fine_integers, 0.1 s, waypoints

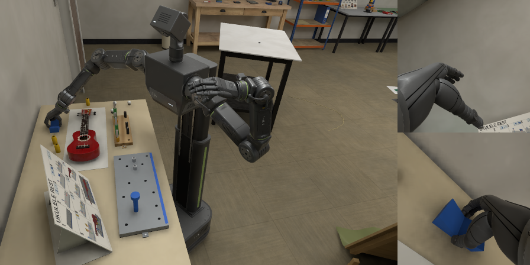R 438 -597 837, 0 0 -100, 88 -47 0, 41, tips 13 13 104, 20 67 105, 6 67 105, -8 33 52, -17 33 47. L 312 381 1432, 56 -63 -53, -66 4 -75, 81, tips 13 10 103, 18 -89 104, 3 -90 105, -11 -90 102, -24 -88 86. Base. Camera 900 891 1844, -62 -52 -58, -69 72 9
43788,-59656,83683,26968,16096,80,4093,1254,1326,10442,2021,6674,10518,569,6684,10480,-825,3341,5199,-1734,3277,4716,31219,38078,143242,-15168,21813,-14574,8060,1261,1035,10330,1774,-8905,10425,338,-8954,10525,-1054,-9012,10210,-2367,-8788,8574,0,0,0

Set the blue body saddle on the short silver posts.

44778,-57173,87452,25993,17643,73,2673,1545,4298,9610,1887,5176,10266,509,5184,10082,-824,3337,4998,-1736,3276,4520,31206,38118,143235,-15199,21899,-14532,8060,1261,1034,10330,1775,-8904,10425,338,-8954,10525,-1056,-9012,10210,-2368,-8788,8574,-2,1,0
